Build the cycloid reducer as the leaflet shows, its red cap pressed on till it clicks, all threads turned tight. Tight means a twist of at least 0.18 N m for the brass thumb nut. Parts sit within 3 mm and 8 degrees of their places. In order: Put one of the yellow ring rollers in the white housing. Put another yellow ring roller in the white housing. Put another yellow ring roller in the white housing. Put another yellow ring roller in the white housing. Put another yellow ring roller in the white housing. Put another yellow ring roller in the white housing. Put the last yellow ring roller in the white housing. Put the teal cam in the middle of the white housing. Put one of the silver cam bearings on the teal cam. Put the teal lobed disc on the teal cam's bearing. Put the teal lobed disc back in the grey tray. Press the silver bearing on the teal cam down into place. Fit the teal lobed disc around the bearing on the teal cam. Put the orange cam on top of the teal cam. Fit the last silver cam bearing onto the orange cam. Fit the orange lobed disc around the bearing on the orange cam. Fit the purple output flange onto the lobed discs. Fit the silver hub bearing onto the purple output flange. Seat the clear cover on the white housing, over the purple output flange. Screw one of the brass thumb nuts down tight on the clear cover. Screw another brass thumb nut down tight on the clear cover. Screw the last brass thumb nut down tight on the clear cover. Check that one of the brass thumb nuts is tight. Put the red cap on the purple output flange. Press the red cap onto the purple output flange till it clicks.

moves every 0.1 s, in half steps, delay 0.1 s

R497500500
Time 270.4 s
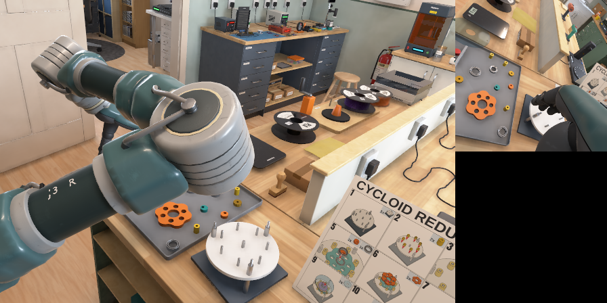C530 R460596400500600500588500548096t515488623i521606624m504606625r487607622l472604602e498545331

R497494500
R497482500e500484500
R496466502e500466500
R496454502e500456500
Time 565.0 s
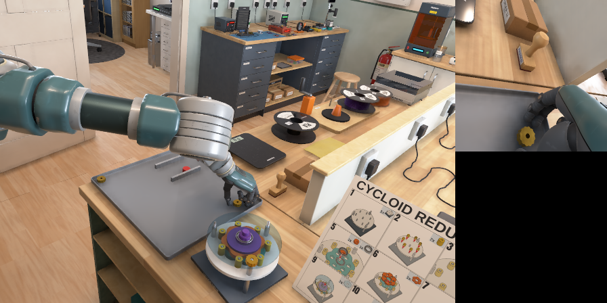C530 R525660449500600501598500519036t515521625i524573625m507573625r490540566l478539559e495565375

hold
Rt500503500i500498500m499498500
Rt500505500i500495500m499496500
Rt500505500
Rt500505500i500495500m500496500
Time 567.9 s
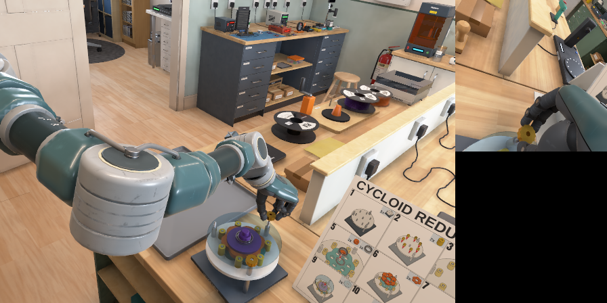C530 R540630403500600501592499538017t515531624i525563626m506563625r490543556l478541551e477560323

R496500501
hold
R495504496
R495506496504500501500
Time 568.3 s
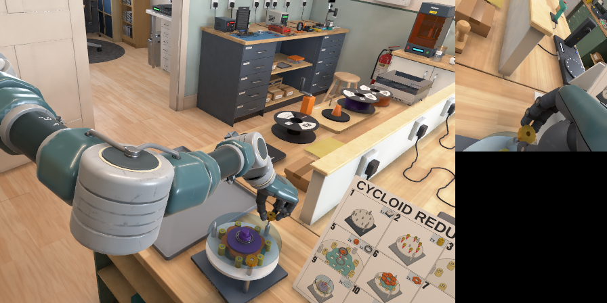C530 R540630403500600501592500538017t515531624i525563626m506563625r490543556l478542551e477560323

R495508496
R496506499
R496508501
R496508501
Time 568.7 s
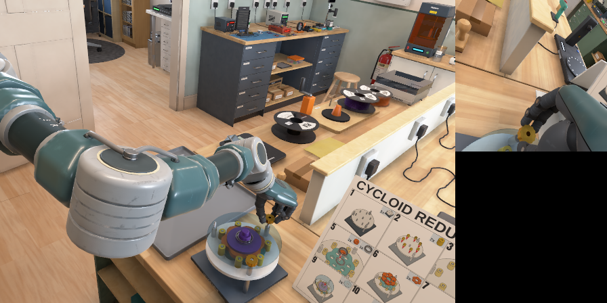C530 R540632403499600503592499538017t515531624i525563626m506563625r490543556l478542551e476560323

hold
hold
hold
R498500499
R498502499
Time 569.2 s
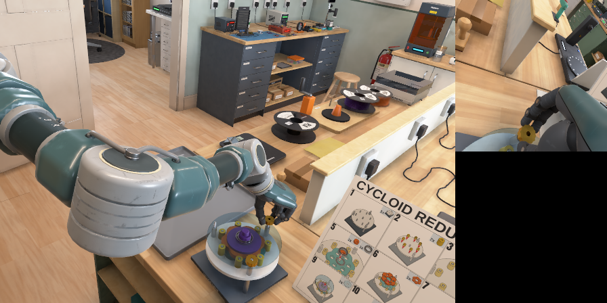C530 R540633403500600503592499538017t515531624i525563626m506563625r490543556l478542551e477560323

R496504499
R496506501
hold
Rt503519494i497488496m500491497
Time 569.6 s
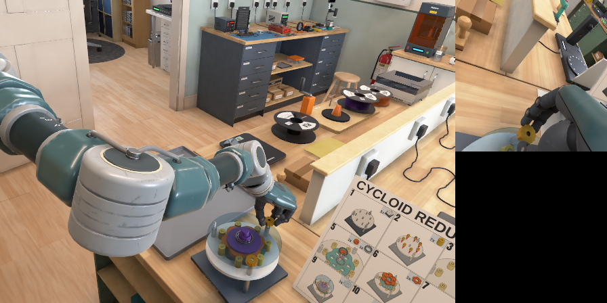C530 R540634403500600503592499538017t515531624i525563626m506563625r490543556l478542551e477560323

Rt503521492i497487495m500490496
hold
R496502499500502500500
R496500499500510500500t503521493
R496500501500522500500
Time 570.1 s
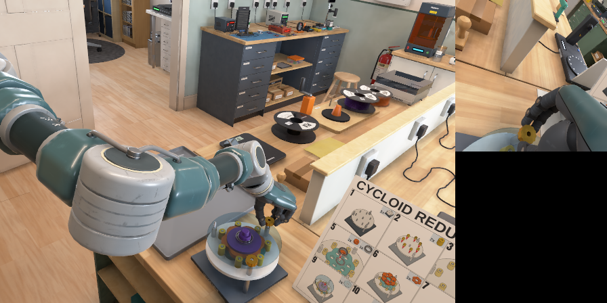C530 R540634403500600503593499537017t515531624i524563625m506563625r490543556l478542551e477560323

R496500501500540500500
R496500501500560500500
R498500501499588502500e540482564
R498500501498610501500
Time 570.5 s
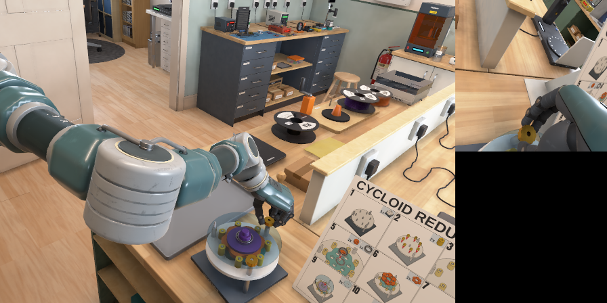C530 R540634403500600503600500504017t515531624i524563625m506563625r490543556l478542551e480559327

R499500502498622499500
R499498502499624498500
R500498500498624499500e540498612
R502498501500624500500
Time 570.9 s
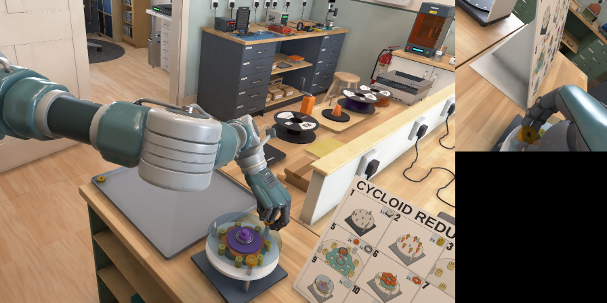C530 R540634403502600502569500428017t515530624i524562625m506563625r490543556l478542551e490557346

R502496501500624500500
R500498500500624500500
R500498500500624500500t506523493i499489497m499491497
R501496498501624498500
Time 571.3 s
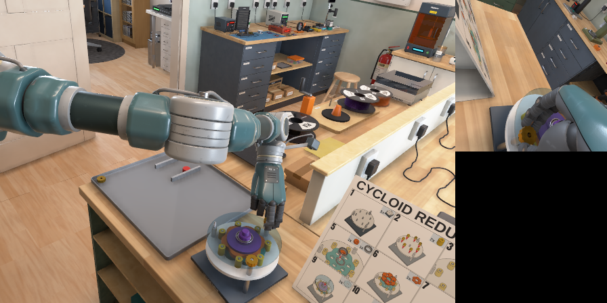C530 R540634403502600500489500401017t513530624i523562625m506563625r490543556l478542551e495559365

R501496498501624498500
R501498498501624498500
R501498496502624499500
R501498496502622499500
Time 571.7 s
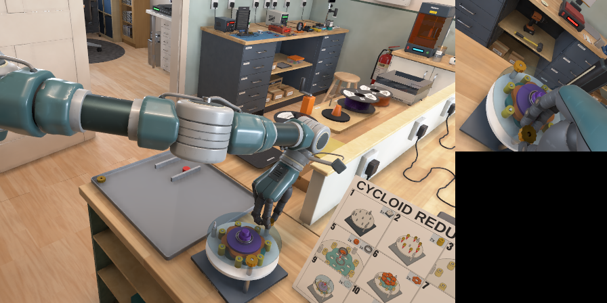C530 R540634403501600497417499445017t514531624i525563626m505564626r490543556l478542551e495565376

R499498496502622499500
R499500496501624498500i497487495m500489495e496508443
R497500495502626499500
R497500495502626499500
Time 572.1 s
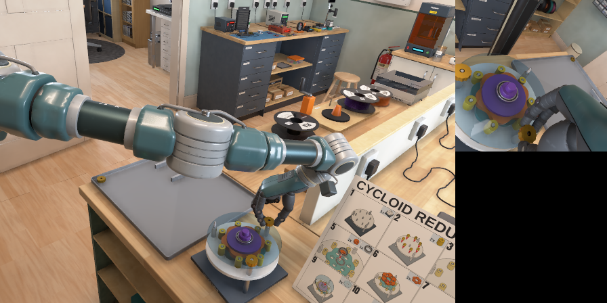C530 R541634403499600497404500527017t515532625i525563626m505564625r490543556l478542551e495569371

R497500495502624499500
R497500495502620499500
R497500495502604499500
R497500497502582499500
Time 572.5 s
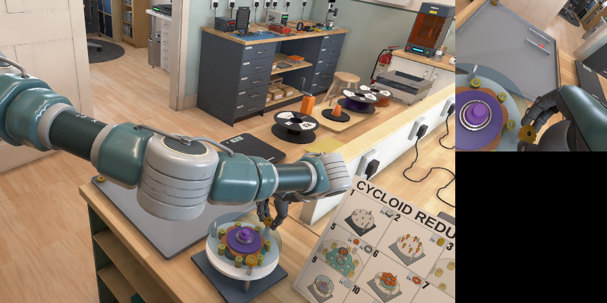C530 R540634403497600499457500590017t515532625i524563625m505564625r490543556l478542551e489567345

R497500497501556498500
R497500497501534498500
R497500497501518498500
hold
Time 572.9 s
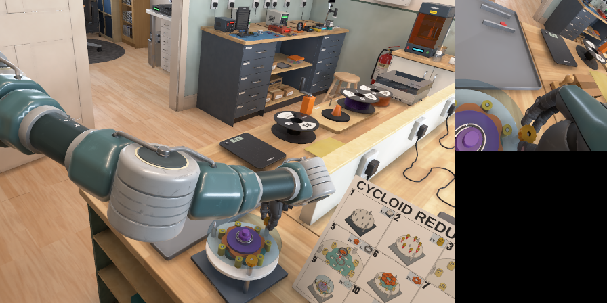C530 R540634403497600500491499600017t515532625i524563625m505563625r490543556l478542551e483565333

hold
Rt503516495i498490497m500493498
R497500497501498498500t501505498i499496499m500497499
R497500497501494498500t500499500i500501500m500501500
R499500498501488498500t500499500i500501500m500501500
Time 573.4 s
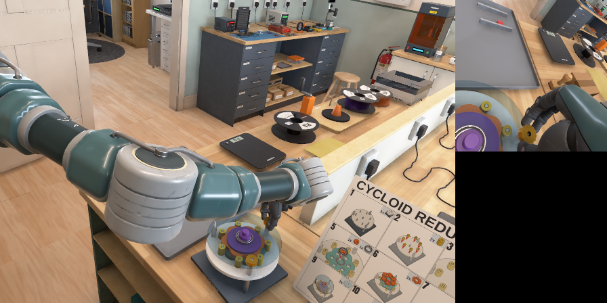C530 R540634403497600501492499600018t515531624i524564626m505564625r490543556l478542551e483564332

R499500498499470498500t500498500i500502500m500502500e515502527
R498500499499446498500t500498500i500502500m500502500
R498498499498416499500t500493500i500504500m500505500r500499501l500499501
R496498499500392500500i499505499m501506499r500499502l501498504
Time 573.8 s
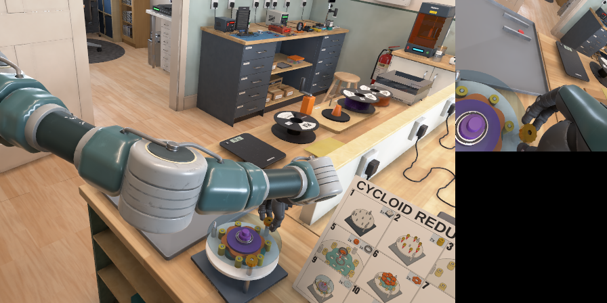C530 R540634402499600500464500593024t515528625i524568626m505568626r490543556l478542551e486565337

R498496501500382500500t500496500m501505499r500498506l500499503
R497494503500380500500i499500500m501502500r500499504l501498505
R495494503498380499500m500498501r500499507l500500503
R496494501498378499500i500498500r500499505l500500503
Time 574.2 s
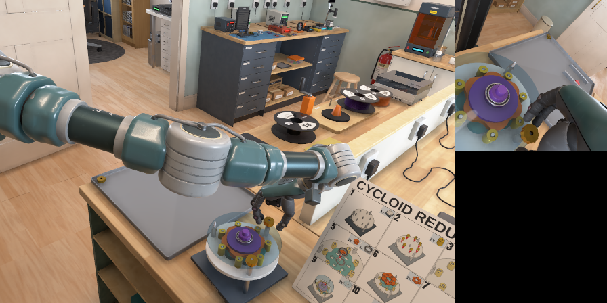C530 R541635402499600500407499537034t515523625i523571625m506573625r490541561l478540556e493569360

R496494499498378499500r500499503l500500502
R496494499498380499500r500500502e505480547
R496496499498380499500r500500501
R498496499498380499500l501500501
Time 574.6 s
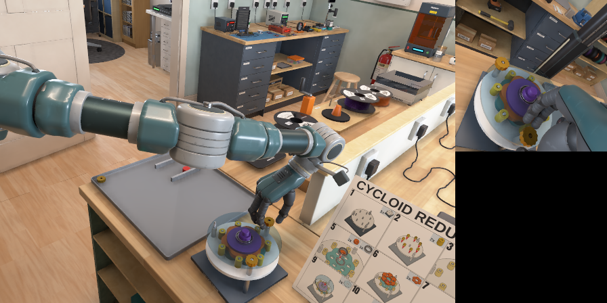C530 R540634402500600500411500454032t515523625i523570625m506570626r490540566l478540558e495567375

R498498501500380500500
R498498501499380502500
R496498501499380502500l500499501
R495498503500380500500
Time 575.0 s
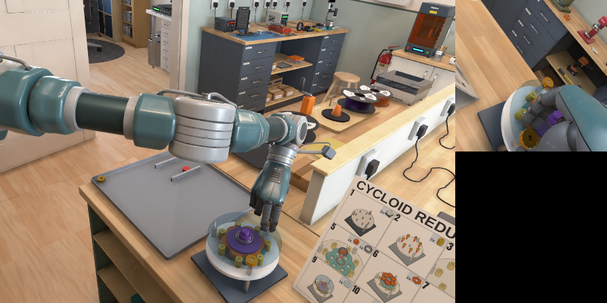C530 R541634403500600500478500403032t515523625i523570625m506570626r490540566l479540559e495561369

R495500503500380500500
R495500503500380500500
R495500503499380502500e475486416
R495498503500382500500
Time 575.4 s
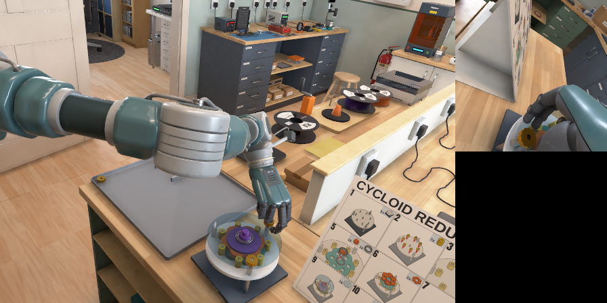C530 R541634403500600501559500420032t515523625i523570625m506570626r490540566l478539560e493557354

R495498503500382500500
R494498500500384500500
R496498499500400500500
R496498499500422500500
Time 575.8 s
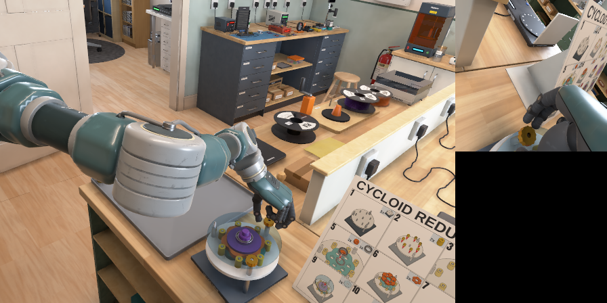C530 R540634403500600500599500490032t515523625i523570625m506570626r490540566l478539560e485558335

R498498501501448498500
R498498501501468498500
R498500499500484500500
hold
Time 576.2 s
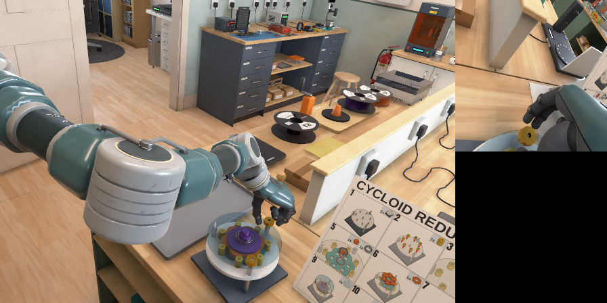C530 R540634403501600499597500524032t515523625i523570625m506570626r490540566l478539560e480559327

hold
hold
Rt500506500i500496501m500494500
hold
R496498501500502500500t500506500i500495500m500494500
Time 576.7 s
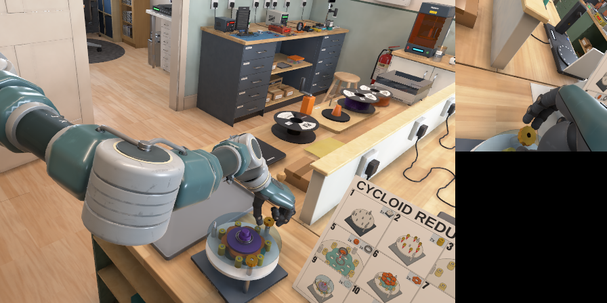C530 R540634403500600499597500525027t515526625i523568626m506567626r490540566l478539560e479559326

Rt500505500i500493500m500494500
R498498501500502500500t500500499i500493499m500499499
R498498501500504500500t500502499i500498499m500497498
R496498501500516500500t501511497i499496498m500494497r500500499l501500499
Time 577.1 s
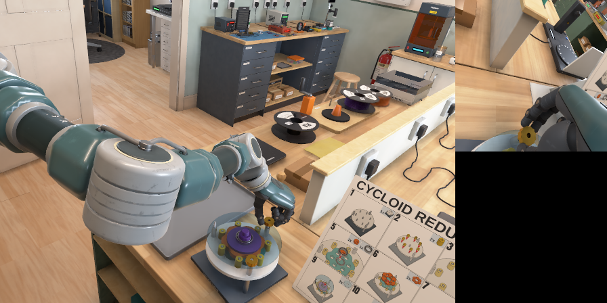C530 R540634403500600500597500523021t515528625i524563626m506564626r490540566l478539560e479559326

R496498501500536500500t502518495i499494498m500492497r500500497l501500497
R498498501500572500500i499493498m500492497e530486548
R500496500500602500500r500500497l501500497
R500496500499620498500t503517495i498491497m500490496r500500497l501501497
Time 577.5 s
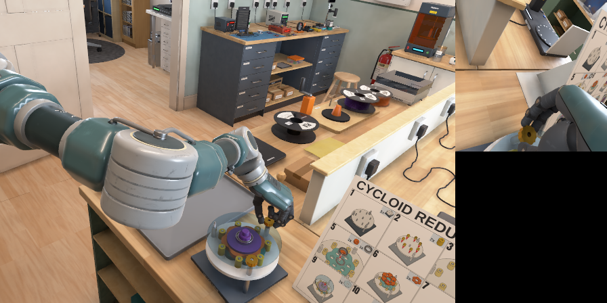C530 R540634403499600500599501488018t514530624i524563625m506564625r490540563l479539557e483558331

R500496500499624498500t503520494e547490610
R501496498498624499500t503522493i498490497m499489496r500500497l500500498
R501494498500624500500t504522493r500500497l500500498
R499494498500626500500i499491497l500500498
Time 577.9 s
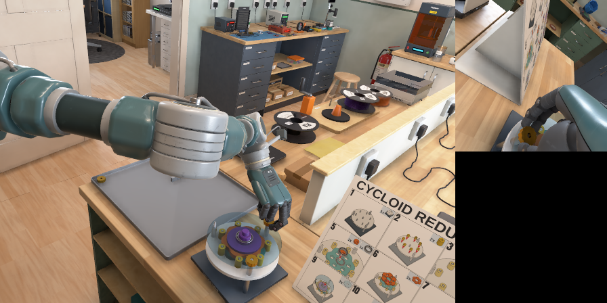C530 R540634403500600500555500416018t514530624i523562625m506563625r490540560l479539554e492556352

R499494498500626500500r500501498l500501498
R498494499500624500500
R496494499501624498500
R496494499501624498500r499501499l500501499
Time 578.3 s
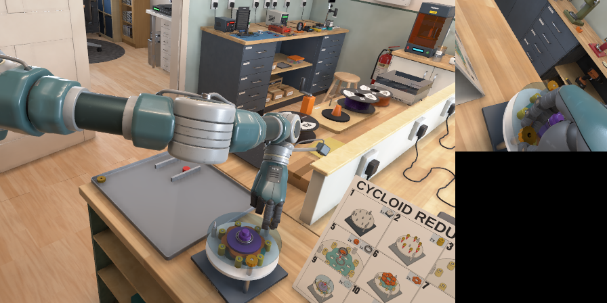C530 R540634403500600500470500405017t514531624i524562625m506563626r491541558l479540552e495561368

R496496499502624499500
R496496499502624499500
R494496498502624499500i498489496r500501499
R494496498502624501500
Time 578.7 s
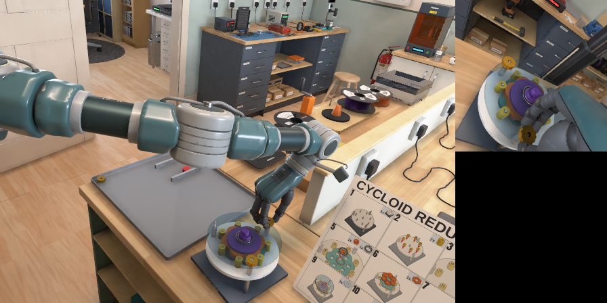C530 R540634403500600500407500463017t515531624i524563625m506563626r490541557l478541551e495566375

R494496498500624500500t503518494i498491497m500490496r500501499l500501500e495502440
R494498500501624498500t502515496i498493498m500492497r500501499
R494498500501624498500t503516495i498492497
R494498500502624499500t502518494i498490497m500491496
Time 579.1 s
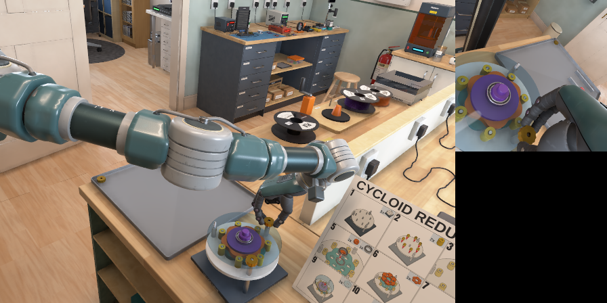C530 R540634403501600500412501548018t515530624i524563625m506563626r490543556l478542551e494567362

R495498503502620499500t503521493m500490496
R495498503502602499500i499489497
R495498503502578499500m500490496
R495498503500554500500
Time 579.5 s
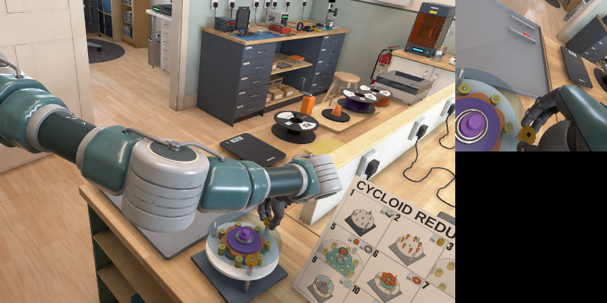C530 R540634403500600500472500596017t515530624i524562625m506563625r490543556l478542551e486565338

R495498503500534500500t502516495i498493498m500493497
R495498503500516500500t502518494i498493497m500492496
Rt502520493i498492497m500491496
Rt503523492i498491497m500490496
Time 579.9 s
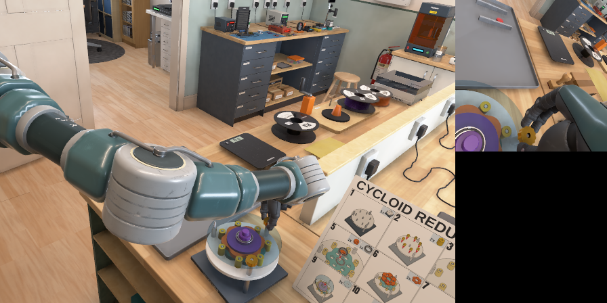C530 R540634403500600500493500600018t515529625i524562625m506563625r490543556l478542551e482563331

hold
Rt502518495i499493498m499493498
Rt501506498i500498499m500497499
R495498503500496500500t500499500i500501500m500501500
R495498503500492500500t500499500
R496498501500488500500t500499500i500502500m500502500
R496498499500470500500t500499500i500503500m500503500
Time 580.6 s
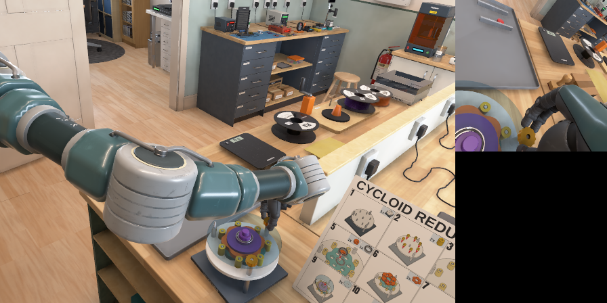C530 R540634404500600500491500600022t514526625i524562625m507564625r490543556l478542551e483564332

R496498499500446500500t500496500i500506500m500506500r500499501l500499501
R498500499498414499500t500496499r500499502l500500503
R498500499498392499500t500498500r500498506l500499504
R498498499498382499500i500502501r500499504l501498506e545516630
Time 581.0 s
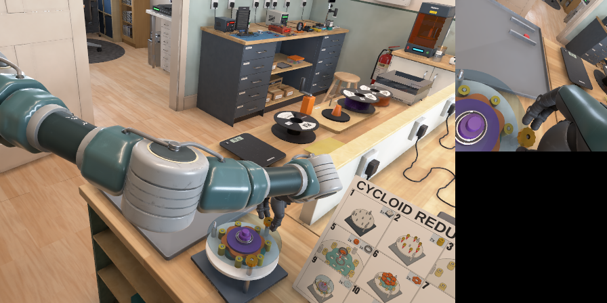C530 R540634403500600500456500590030t514523625i524568625m507569625r490542557l478542552e487566341

R496494499500380500500i500501500r500497504
R497492497498378499500i500501500r500498503l500499502
R497494497498378501500t501501500r500499503l500500502
R496496499496380501500
